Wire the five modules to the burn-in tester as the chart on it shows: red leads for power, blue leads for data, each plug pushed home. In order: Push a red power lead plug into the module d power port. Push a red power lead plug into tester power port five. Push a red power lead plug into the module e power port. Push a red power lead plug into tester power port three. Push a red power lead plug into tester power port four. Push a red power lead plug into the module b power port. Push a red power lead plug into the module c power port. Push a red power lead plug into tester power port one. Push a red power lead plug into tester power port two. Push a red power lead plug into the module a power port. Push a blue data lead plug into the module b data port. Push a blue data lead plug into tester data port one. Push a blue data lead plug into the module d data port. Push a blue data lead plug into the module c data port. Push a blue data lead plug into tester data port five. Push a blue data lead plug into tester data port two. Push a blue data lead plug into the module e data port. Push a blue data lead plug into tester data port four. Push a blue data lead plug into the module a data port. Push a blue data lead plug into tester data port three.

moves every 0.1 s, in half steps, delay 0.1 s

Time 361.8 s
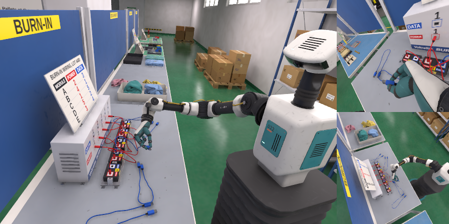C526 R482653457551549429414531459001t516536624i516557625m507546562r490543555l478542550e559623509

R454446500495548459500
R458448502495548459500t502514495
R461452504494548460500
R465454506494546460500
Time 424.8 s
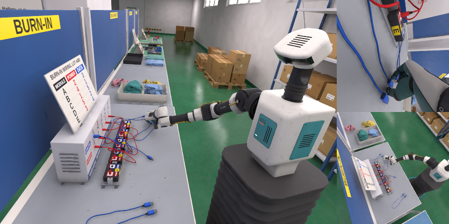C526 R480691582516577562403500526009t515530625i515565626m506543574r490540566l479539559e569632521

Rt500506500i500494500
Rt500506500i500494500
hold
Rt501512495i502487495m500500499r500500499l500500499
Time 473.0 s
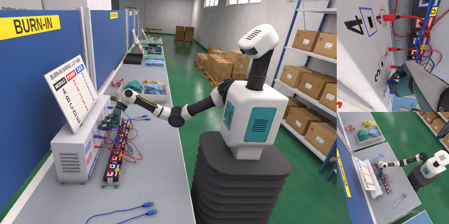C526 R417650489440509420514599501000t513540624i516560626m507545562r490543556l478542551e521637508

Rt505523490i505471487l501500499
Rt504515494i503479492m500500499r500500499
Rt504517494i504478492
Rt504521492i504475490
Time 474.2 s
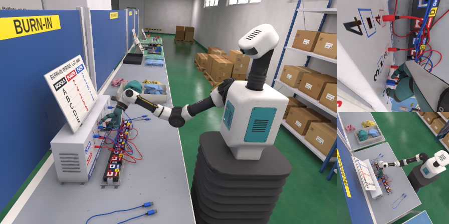C526 R418650490440508420513599501018t515524624i515570625m506544573r490540562l478539557e522638510

R536494531r500500502
R544492540r500500502l500500502
R555492550r500500502l500500501
R563488560
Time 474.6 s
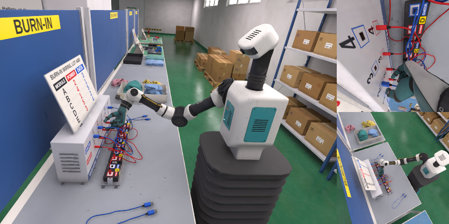C526 R425649497440509421513599501017t515524624i515570625m506544574r490540565l479539559e530640519

R565474556
R567454541
R555440516
R540436494
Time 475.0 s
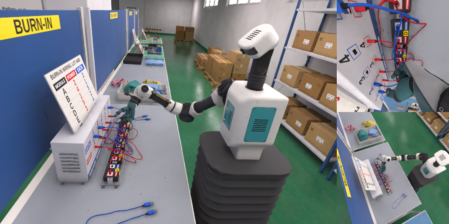C526 R437643507440509421513599501017t515524624i515570625m506544574r490540566l479539559e541638535

R521446482
R511462481500500500500
R504476489
R503488495
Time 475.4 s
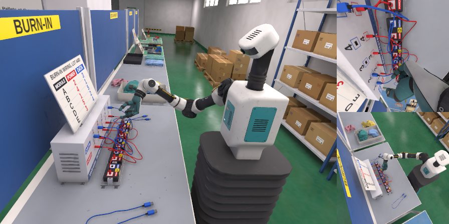C526 R441635505440509421513599501017t515524624i515570625m506544574r490540566l479539559e542636537

hold
hold
hold
Rt500499500i500502500
Rt500491502i499510502
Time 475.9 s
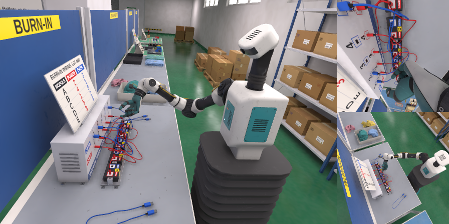C526 R441634505440509421513599501017t515524624i515570625m506544574r490540566l479539559e542636538

Rt499479502i499522502
Rt500471500i500530499
Rt500473497i501524496
hold
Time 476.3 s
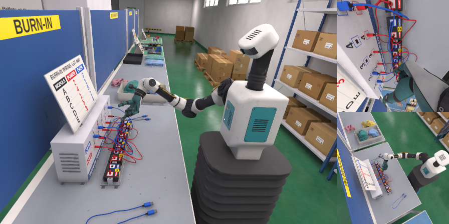C526 R441634504440509421513599501062t515495625i515600626m506544574r490540566l479539559e542636538

hold
hold
hold
hold
B499497502
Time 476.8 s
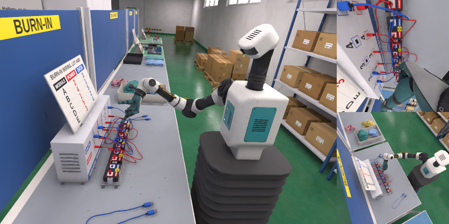C526 R441634504440509421513599501072t515488623i515605624m506544574r490540566l479539559e542636538

B497494505
B495492507
B494489509
B493486511
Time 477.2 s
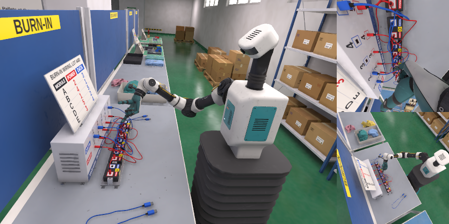C526 R441634505441509420513599501072t515488623i515605624m506544574r490540566l479539559e542636539

B492484513
B490481516
B489478518
B488476520
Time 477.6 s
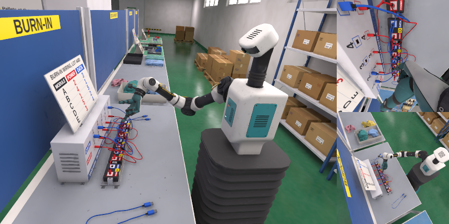C526 R442634506444509417513599501072t515488623i515605624m506544574r490540566l479539559e541636544

R503496499 B487474521
B485471524
B485469525
B484467527
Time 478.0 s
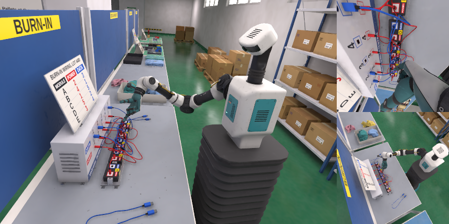C526 R443634509451509413513599502072t515488623i515605624m506544574r490540566l479539559e538636555

B483466528
B482464530
B481462531
B480461532
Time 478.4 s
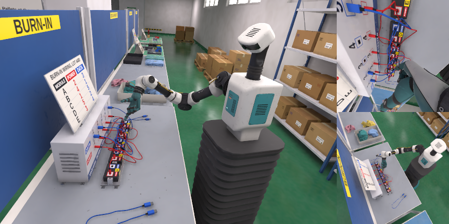C526 R444634512458509409513599504072t515488623i515605624m506544574r490540566l479539559e535636566

B480460533
B480458535
B480458534
B479457534
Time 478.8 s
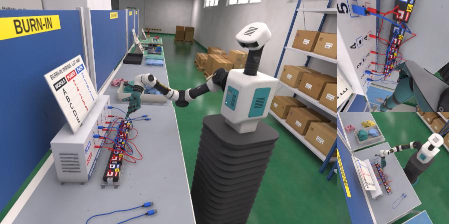C526 R444634515468509406512599505072t515488623i515605624m506544574r490540566l479539559e530636578

B478456536
B478457536
B479457535
B479456536
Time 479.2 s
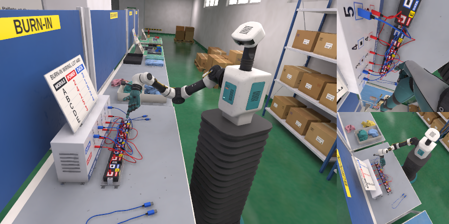C526 R445634519478509403512599506072t515488623i515605624m506544574r490540566l479539559e523636591

B479457535
B479458535
B480458534
B480459533
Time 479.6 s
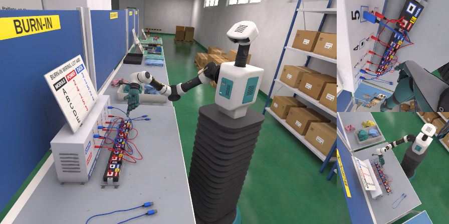C526 R445634522487509401511599507072t515488623i515605624m506544574r490540566l479539559e517636600

B480461532
B481462532
B482463531
B482464529
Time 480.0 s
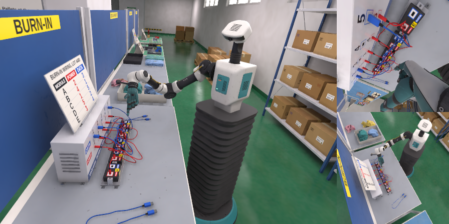C526 R445634526496509400510599508072t515488623i515605624m506544574r490540566l479539559e509636610

B483466528
B484468526
B485470524
B486472523
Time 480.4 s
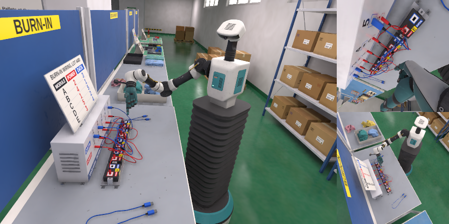C526 R444634529505509400510599509072t515488623i515605624m506544574r490540566l479539559e500636619

B488475521
B489478519
B489480517
B490482515
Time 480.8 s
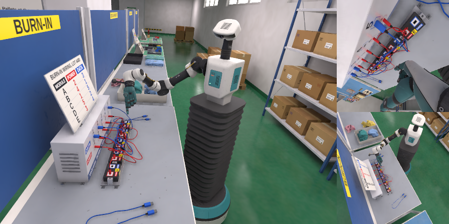C526 R443634531510509401509599510072t515488623i515605624m506544574r490540566l479539559e495636623

B492485512
B494488510
B495490508
B497493505
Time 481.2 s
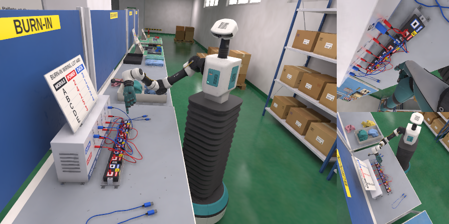C526 R443634532514509401509599510072t515488623i515605624m506544574r490540566l479539559e490636627

B498496503
hold
hold
hold
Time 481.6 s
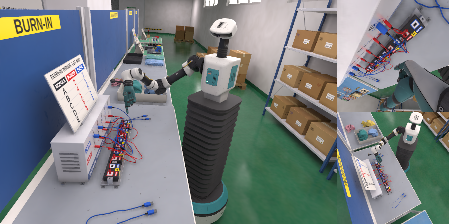C526 R443634532514509401509599510072t515488623i515605624m506544574r490540566l479539559e490636627

hold
hold
R501498507500496504500t501514502i500491502
R501498514499488511500t501516501i500489502
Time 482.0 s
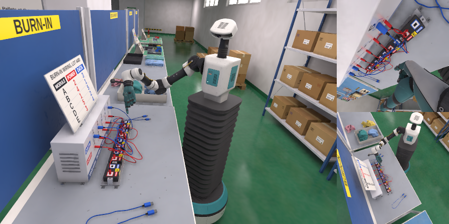C526 R443634533515509402508599510067t515491624i515603625m506544574r490540566l479539559e490636628

R499498527500478521500t500514498i500487500
R500500538501470528500t500509493i500489494
R500500550499462536500t500511485i500489488
R502502556497454539500t501510485i501489483
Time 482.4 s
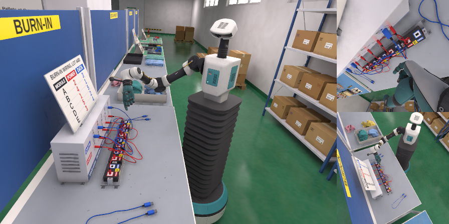C526 R443635538529512405493599510042t516508620i515586622m506544574r490540566l479539559e488633632

R502502558496450541500t501511489i501490488
R505504557495448543500t501511495i501490494
R506504556493446542500t500508498i501490499
R509508555492444539500t500502500i500495500
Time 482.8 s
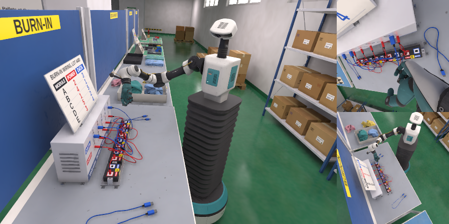C526 R444636550554520418464593499021t517522607i517573608m506544574r490540566l479539559e487627641

R510510553491444538500i500496500
R512512552491446538500t500499500i500498500
R512516552489446537500t500503500
R513520551487444536500t500500499
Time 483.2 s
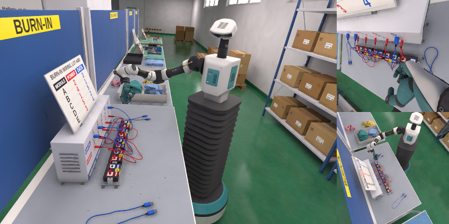C526 R446639562574533441446580476018t517523607i517567608m506544574r490540566l479539559e486622647

R513524548486444534500t501503499i501496499m500500499r500500499l500500499
R514526546485444533500t501502500i500499500m500500501r500500501l501500500
R515530544483444532500t500503500i500498499m500499500r500500499
R517534544481444531500t500501500i500502500m500500501r500500501l500500501
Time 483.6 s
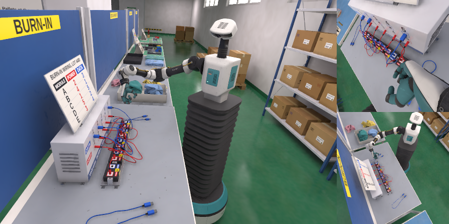C526 R448645572583546467444564448014t517526606i518565607m506544574r490540566l479539559e486619651

R517540544481444531500
R516542541480444528500
R518546537478444527500
R520550534475446525500
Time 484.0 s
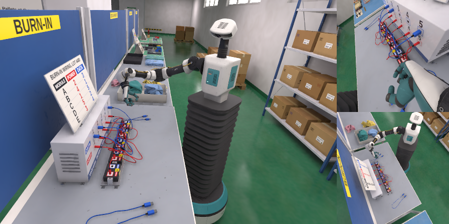C526 R451656583579561494461542418014t517527606i518567607m506544574r490540566l478539560e488621652

R521554532476448523500
R522558530475448521500
R524562527473448520500
R529566523472450519500
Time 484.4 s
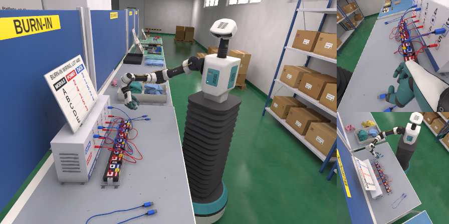C526 R455668589569572509489523403014t517527606i518567607m506544574r490540567l478539560e490625652

R531566519473454517500
R530564516473458515500
R526556512475464512500
R523546508482470508500
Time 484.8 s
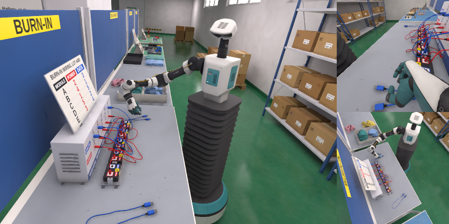C526 R459680593559579513513507401014t517527606i518567607m506544574r490540567l478539560e492630650

R516532504488482505500
R509520500
R504508500499498502500
hold
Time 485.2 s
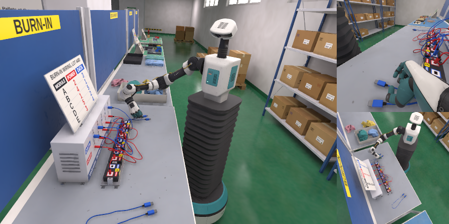C526 R461687594556582513524500403014t517527606i518567607m506544574r490540567l478539560e494634648

hold
R509498500
R517502502
R528508506
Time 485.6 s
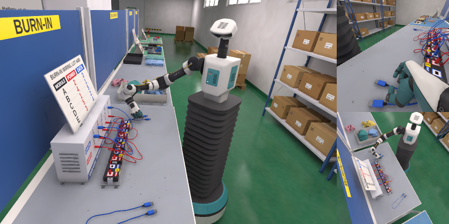C526 R462687594555582514524500403014t517527606i518567607m506544574r490540567l478539560e495634649

R534512509500498500500
R535516510
R532520508
R525522504
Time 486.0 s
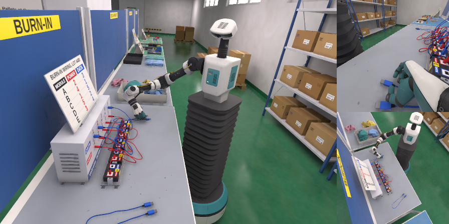C526 R469691596555582514525500403014t517527606i518567607m506544574r490540567l478539560e498634654

R515518501
R509514500
R504510500
R502508501
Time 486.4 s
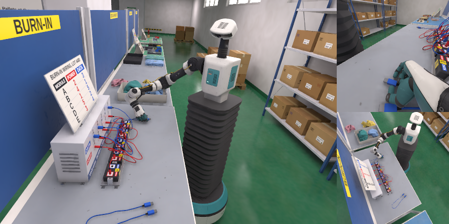C526 R471694596555582514525500403014t517527606i518567607m506544574r490540567l478539560e500635654

R501506498t500504500i500496500
R501506498
Rt500504500i500495500
Ri500495500
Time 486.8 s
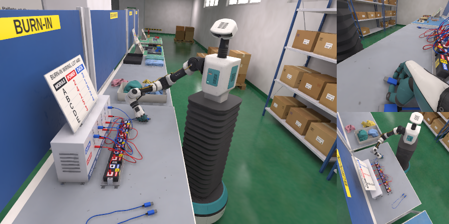C526 R470695596555583514525499403008t517530606i518563607m506544574r490540566l479539560e500636653

Rt500502500
Rt500502500i501495500
Rt500503500i501495500
Rt500502499i500497499
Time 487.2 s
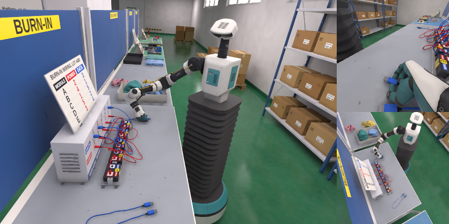C526 R470695596554583513525499403004t518532606i518559608m506544574r490540566l479539560e500636654

Rt501510496i502491495m500500498r500501498l500500498
Rt501516492i503485491m500500497r500500497l501500497
Rt502518490i504483489m500500497r500500497
Ri503483489m500500497r500500497l501501497
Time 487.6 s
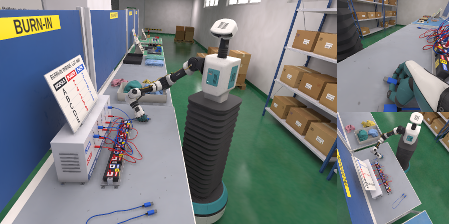C526 R470695596554583514525499403003t518533606i518559608m506544571r490540564l479539557e500636653

R504500502m500500497r500500497
R504494502m500500497r500500497l500500498
R504480502m500500497r500500497l500500498
R503462499
